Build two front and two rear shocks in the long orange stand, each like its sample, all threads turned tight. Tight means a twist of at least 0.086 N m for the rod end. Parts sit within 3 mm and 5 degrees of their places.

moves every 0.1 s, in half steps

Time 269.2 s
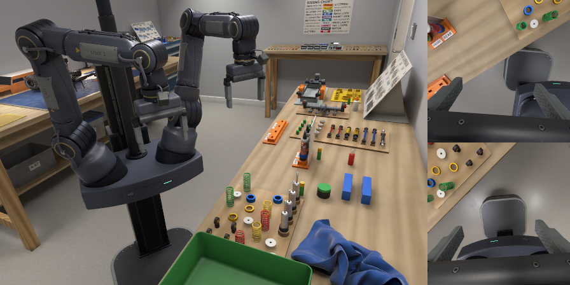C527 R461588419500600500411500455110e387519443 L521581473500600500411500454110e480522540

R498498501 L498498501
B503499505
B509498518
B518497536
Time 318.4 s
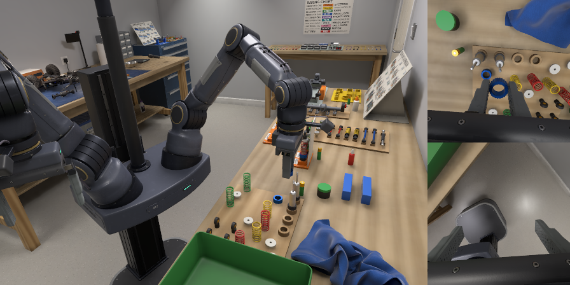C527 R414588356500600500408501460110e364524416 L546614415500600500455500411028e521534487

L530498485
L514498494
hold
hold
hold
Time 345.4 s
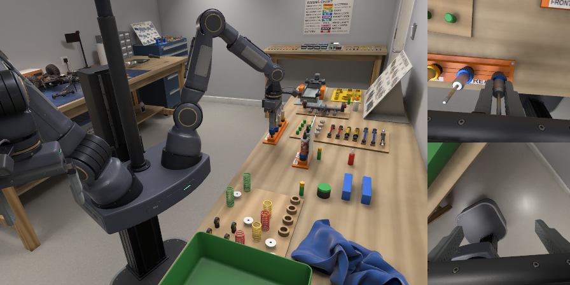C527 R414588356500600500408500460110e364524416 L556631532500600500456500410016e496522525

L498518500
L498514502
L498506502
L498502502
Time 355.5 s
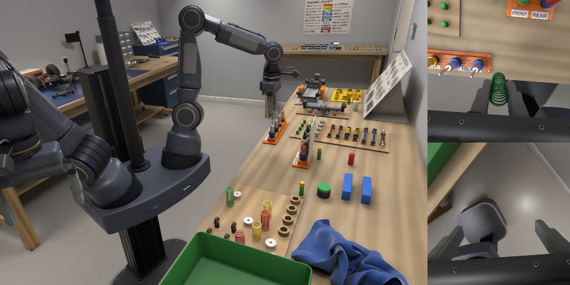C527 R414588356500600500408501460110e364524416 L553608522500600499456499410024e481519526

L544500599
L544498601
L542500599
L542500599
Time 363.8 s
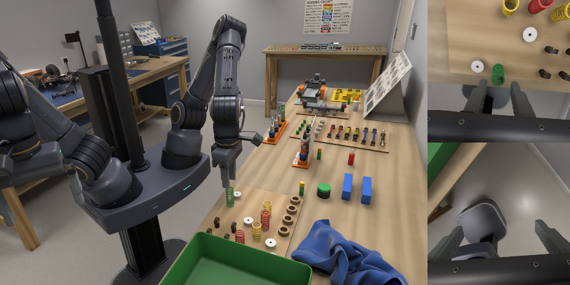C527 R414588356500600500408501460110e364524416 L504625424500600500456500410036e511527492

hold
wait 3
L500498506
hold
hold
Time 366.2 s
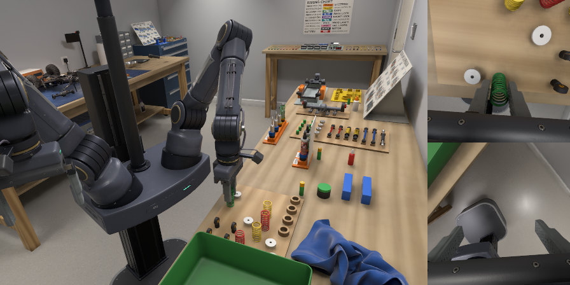C527 R414588356500600500408501460110e364524416 L504639425500600500456500410024e515531485

L500498502500500500494
L500498502500500500494
hold
L500500502498500500494
hold
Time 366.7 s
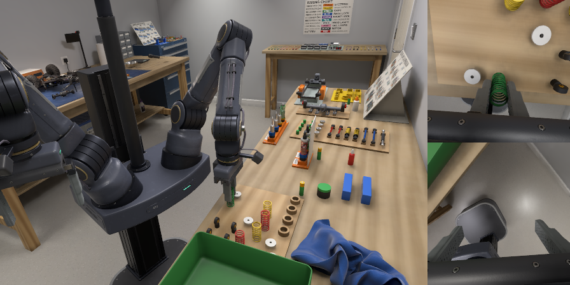C527 R414588356500600500408501460110e364524416 L504639425500600500456500410024e515531485

hold
hold
L498480502
L500458504
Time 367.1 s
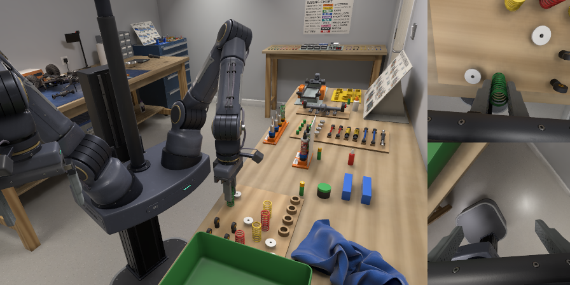C527 R414588356500600500408501460110e364524416 L504637425500600500456500410024e514530486

L504434508e487484540
L510418516e483480554
L523414532e475476568
L535418551e467478577
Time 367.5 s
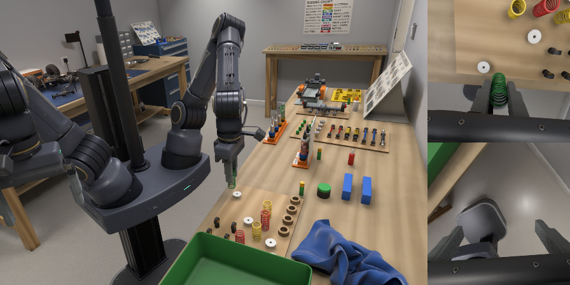C527 R414588356500600500408501460110e364524416 L507621428500600499456499410024e510525498

L547432567
L555450575
L558466583
L560478585502500498500
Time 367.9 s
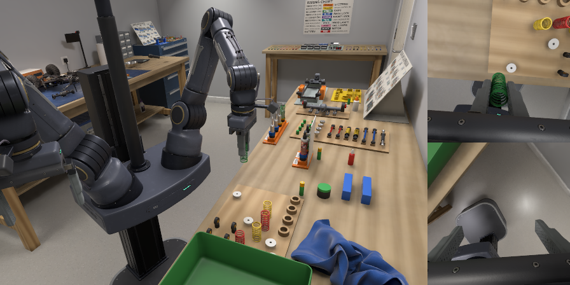C527 R414588356500600500408501460110e364524416 L518609444500600499456499410024e500522515

L564488589
L564494589
L562498587
L560498589
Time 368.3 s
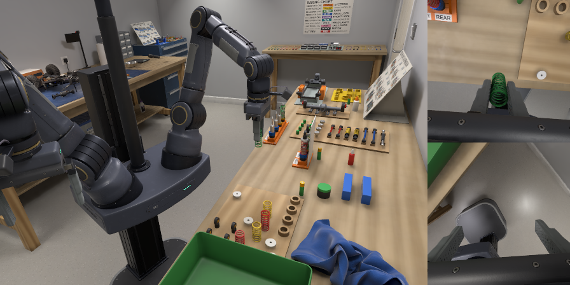C527 R414588356500600500408501460110e364524416 L532608463500600500456500410024e491520524

L556498591
L554498593
L548500595
L544500599
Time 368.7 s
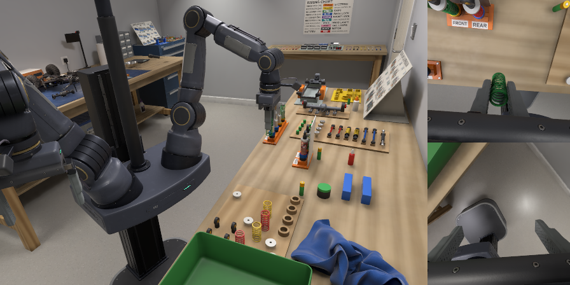C527 R414588356500600500408501460110e364524416 L544607484500600500456500410024e485520526

L538500601
L534498601
L532498601
L530500601
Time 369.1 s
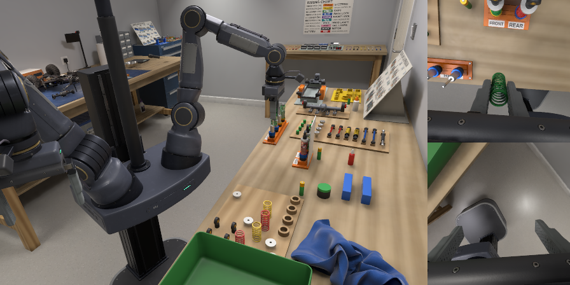C527 R414588356500600500408501460110e364524416 L553607506500600500456500410024e483519526

L530500601
L532500601
L532500603
L530498603
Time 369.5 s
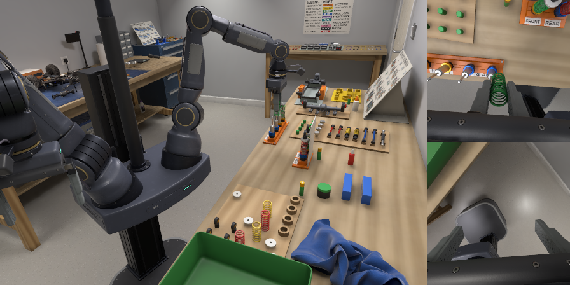C527 R414588356500600500408501460110e364524416 L560608529500600500456500410024e487520525

L530498603
L530500601
L528500595
L524500582
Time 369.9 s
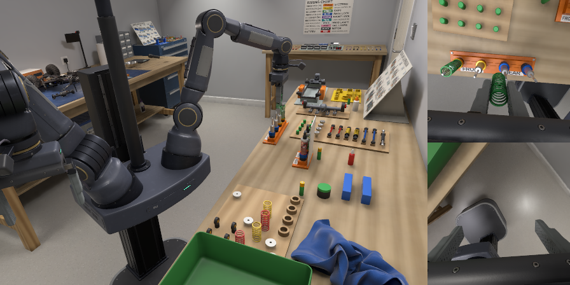C527 R414588356500600500408501460110e364524416 L567607551500600500456500410024e498523525

L517500558
L509500538
L504500516
L500498504
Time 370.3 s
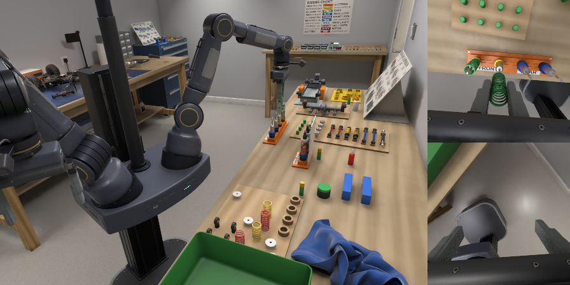C527 R414588356500600500408500460110e364524416 L570608560500600500456500410024e503525526

hold
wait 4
L498500498
hold
hold
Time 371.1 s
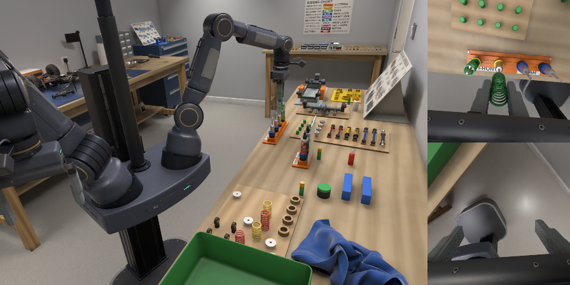C527 R414588356500600500408500460110e364524416 L569608560501600500456500410024e503525526

L498498500
hold
L498506500
L498520500
L498536500
L498546502
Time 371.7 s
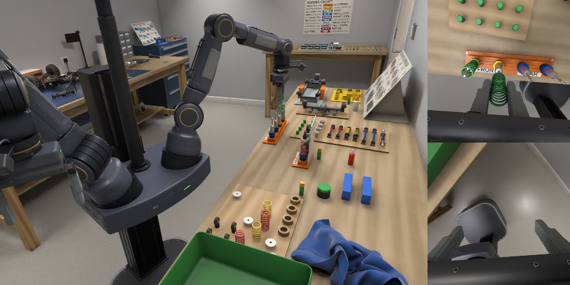C527 R414588356500600500408500460110e364524416 L569612559500600500456500410024e504526526

L498546502
L498538500
L498530500
L498526500
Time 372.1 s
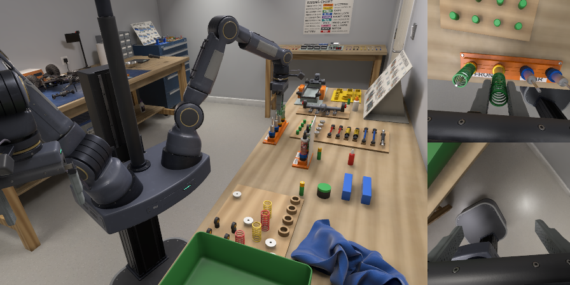C527 R414588356500600500408500460110e364524416 L569621560500600500456500410024e508528526

L498532500
L498538500
L500532500
L500522500
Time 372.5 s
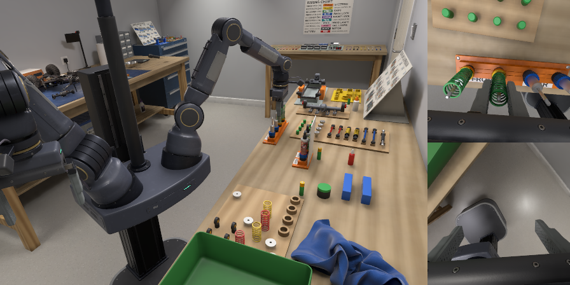C527 R414588356500600500408500460110e364524416 L569629560500600500456500410024e511530527

L498510500
hold
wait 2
L498498500500500500510
hold
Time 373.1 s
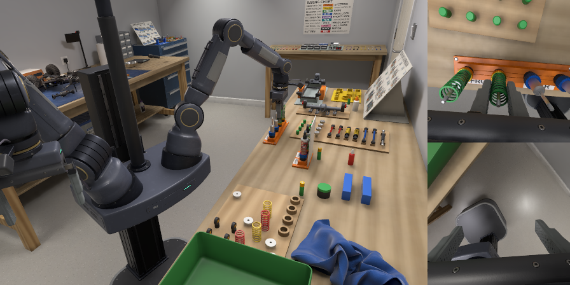C527 R414588356500600500408500460110e364524416 L569630560500600500456500410024e511530527

hold
hold
hold
hold
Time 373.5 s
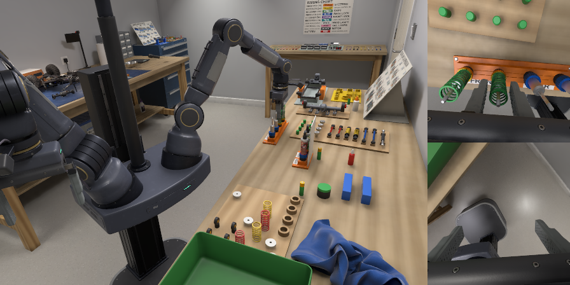C527 R414588356500600500408500460110e364524416 L569630560500600500456500410034e511530527

hold
hold
L500480500
L500460500
L498444502
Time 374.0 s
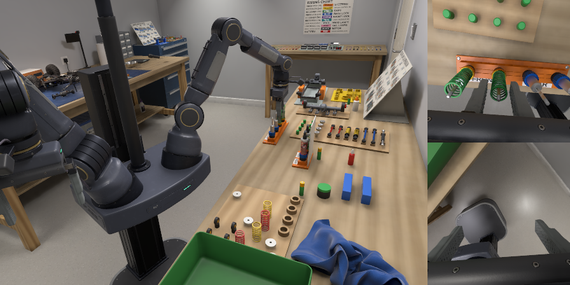C527 R414588356500600500408500460110e364524416 L569626560501600500456500410034e510529526

L496440498
L494448488
L489468472
L479484446
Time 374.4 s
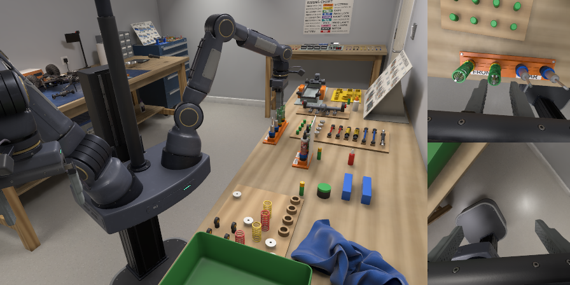C527 R414588356500600500408500460110e364524416 L568616557501600500456500410034e504525525

L472492419
L468496405
L464498399
L464500399
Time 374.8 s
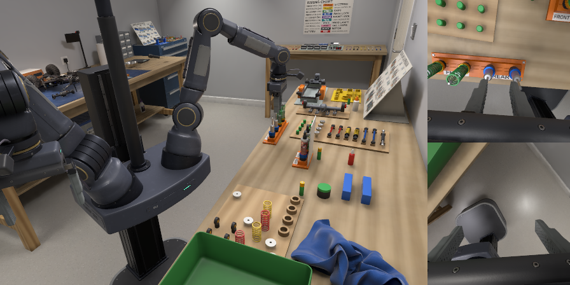C527 R414588356500600500408500460110e364524416 L561615537501600500456501410034e492521524

L464500399
L464500399
L464498397
L464498399
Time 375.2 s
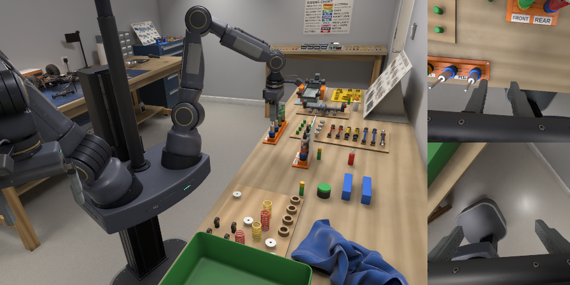C527 R414588356500600500408500460110e364524416 L554615514501600501456501410034e485519526

L464500401
L464500399
L466500399
L466498401
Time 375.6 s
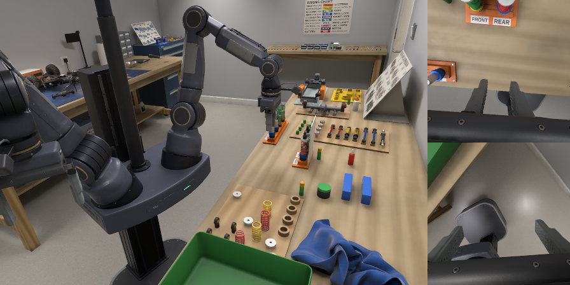C527 R414588356500600500408500460110e364524416 L546615492501600501456501410034e486520526

L464500397
L464500397
L464500397
L464498399
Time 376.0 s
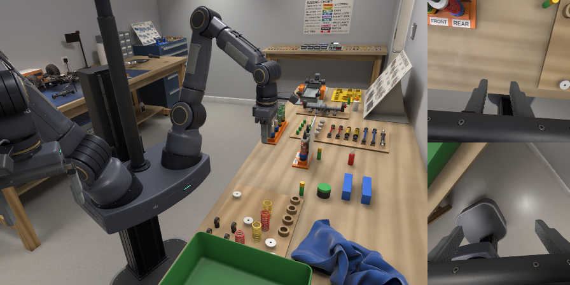C527 R414588356500600500408500460110e364524416 L538615469501600501456501410034e493521522

L464498401
L464500399e553512455
L466500399
L466500401
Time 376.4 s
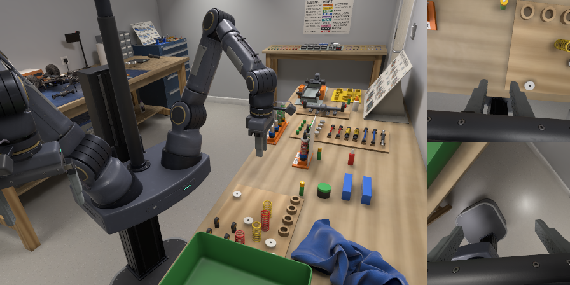C527 R414588356500600500408500460110e364524416 L530615446501600501456501410034e504523512

L464498399
L464498397
L464498399
L464500401
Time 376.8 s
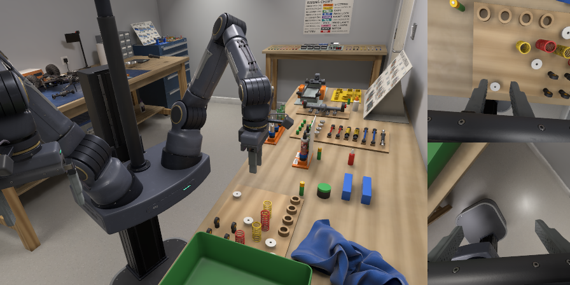C527 R414588356500600500408500460110e364524416 L523615424500600501456501410034e512527495

L464500401
L464498399
L466500401
L466504401
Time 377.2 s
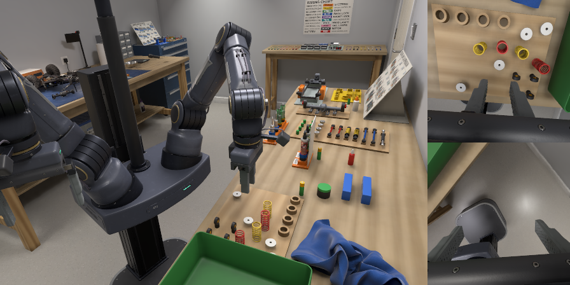C527 R414588356500600500408500460110e364524416 L515615401500600501456501410034e513533476

L466512403
L472528419
L477540436e495544436
L487538464
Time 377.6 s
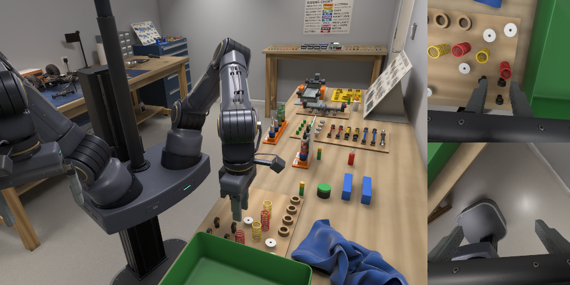C527 R414588356500600500408501460110e364524416 L508621382500600501456501410034e511542458

L496530488
L500516500
hold
hold
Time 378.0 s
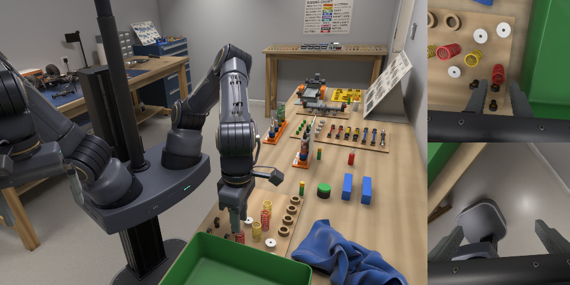C527 R414588356500600500408501460110e364525416 L508625380500600500456500410034e511544455

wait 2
L500498504
L502498506
L502498506
hold
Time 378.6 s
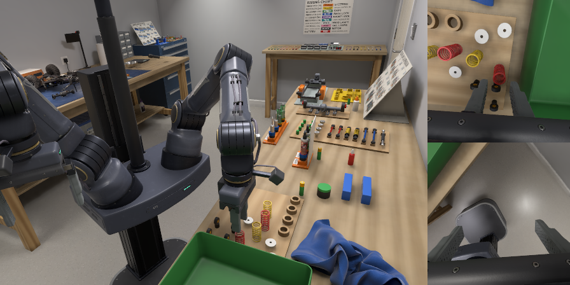C527 R414588356500600500408501460110e364524416 L508625381500600500456500410034e511544456

hold
L498512502
L498528502500500502500
L500544502
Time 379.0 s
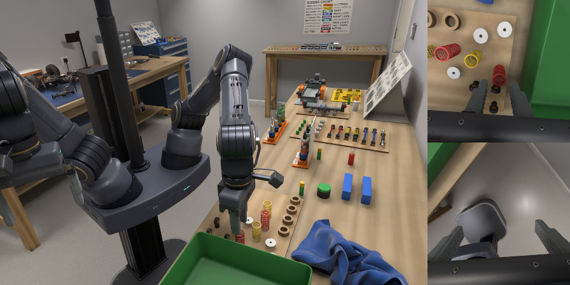C527 R414588356500600500408501460110e364524416 L508628381500600500456500410034e511545455

L500550502
L498544502
L500530502
L500518502
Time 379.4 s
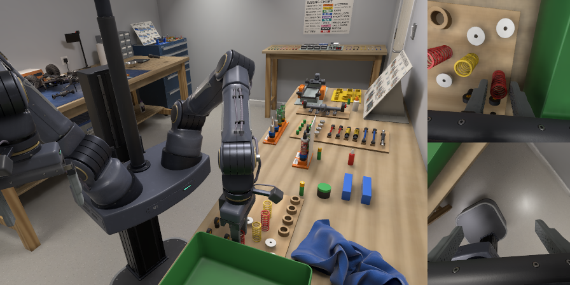C527 R414588356500600500408501460110e364524416 L507638380500600500456500410034e512548452

L500508502
hold
hold
L502498502498500500494
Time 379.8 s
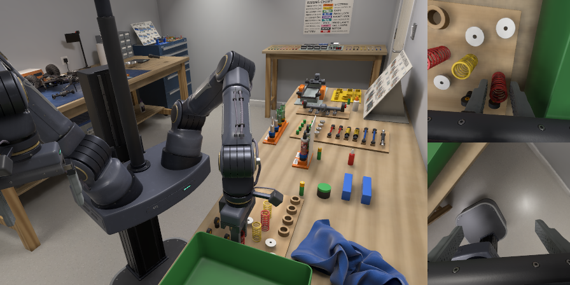C527 R414588356500600500408501460110e364525416 L507639380500600500456500410034e512549452

hold
hold
L498498504500500500494
hold
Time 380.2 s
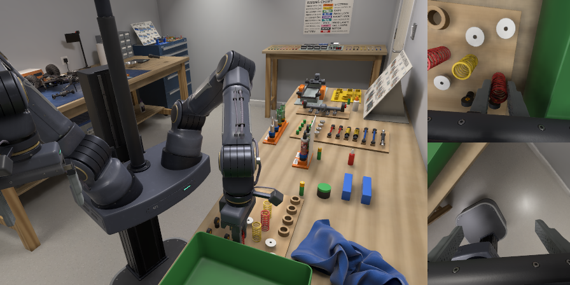C527 R414588356500600500408501460110e364525416 L507639381500600500456500410024e513548452

L500498502500500500494
hold
L500500502500500500494
hold
hold
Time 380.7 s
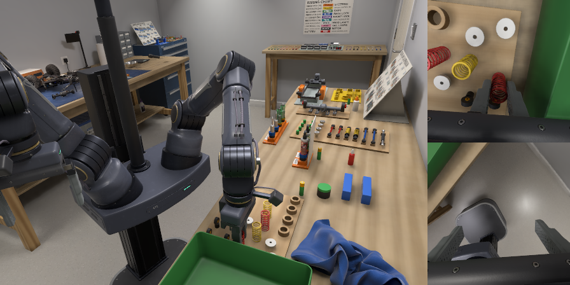C527 R414588356500600500408501460110e364524416 L508639380500600500456500410024e513549452

L500480502
L500458504
L500432504
L502412508
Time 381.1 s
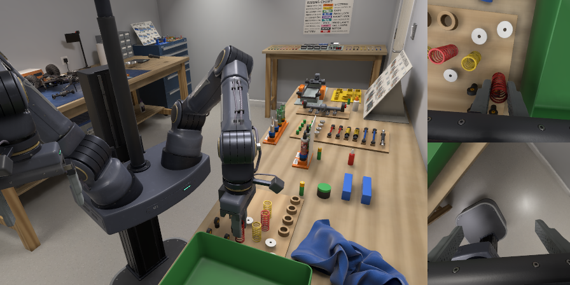C527 R414588356500600500408501460110e364525416 L508628381500600500456500410024e511545455

L508406526e499466538
L515414548e505460556
L523434572e507458572
L526452589e508458584
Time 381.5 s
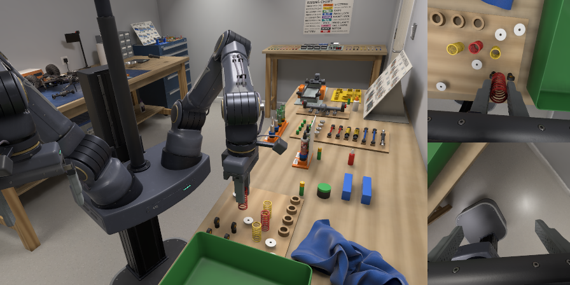C527 R414588356500600501408501460110e364524416 L511611392500600499456499410024e512536467

L532466601e506460590
L534480605e502466592
L534492605
L534496605
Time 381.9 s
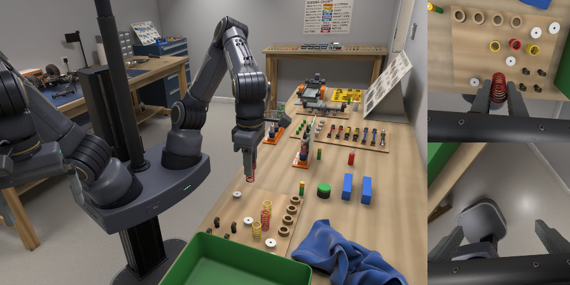C527 R414588356500600501408501460110e364524416 L519608415500600499456499410024e512528488

L534498605
L532498605
L534498605
L532500603
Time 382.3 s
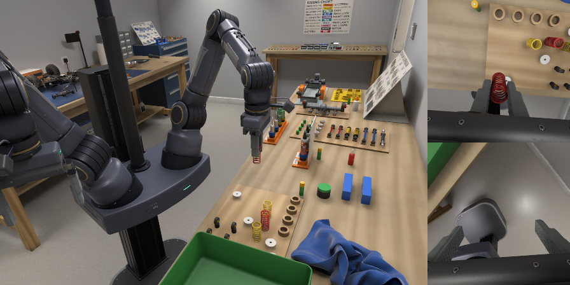C527 R414588356500600500408501460110e364524416 L527607438500600499456499410024e506524507

L532500603
L532498605
L532498603
L534498605
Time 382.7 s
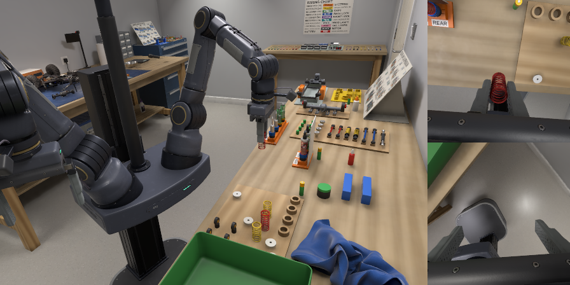C527 R414588356500600500408501460110e364524416 L534608460499600499456499410024e495521520

L534498605
L532500605
L532500603
L532500603
